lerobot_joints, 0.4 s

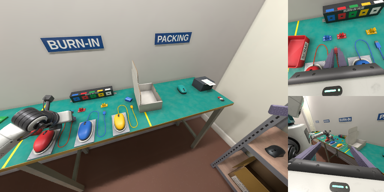R joints -28 47 74 123 -36 91 -25, 262 -313 1115, 40 90 -18, 86 -44 -26, 128. L joints 9 55 -9 117 -148 78 45, 516 419 818, 60 19 -78, 30 -96 0, 14. Torso joints 298. Camera 156 -1 1279, 78 -1 -63, -1 -100 0
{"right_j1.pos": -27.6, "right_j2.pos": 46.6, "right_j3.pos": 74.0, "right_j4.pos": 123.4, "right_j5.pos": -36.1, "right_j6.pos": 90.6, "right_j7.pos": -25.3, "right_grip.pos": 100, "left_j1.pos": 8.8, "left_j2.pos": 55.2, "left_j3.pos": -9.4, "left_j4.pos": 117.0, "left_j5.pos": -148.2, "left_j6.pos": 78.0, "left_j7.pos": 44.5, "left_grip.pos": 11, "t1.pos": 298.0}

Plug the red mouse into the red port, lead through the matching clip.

{"right_j1.pos": -27.6, "right_j2.pos": 46.6, "right_j3.pos": 74.0, "right_j4.pos": 123.4, "right_j5.pos": -36.1, "right_j6.pos": 90.5, "right_j7.pos": -25.3, "right_grip.pos": 100, "left_j1.pos": 13.0, "left_j2.pos": 54.9, "left_j3.pos": -10.4, "left_j4.pos": 117.6, "left_j5.pos": -146.9, "left_j6.pos": 81.7, "left_j7.pos": 44.4, "left_grip.pos": 0, "t1.pos": 298.0}
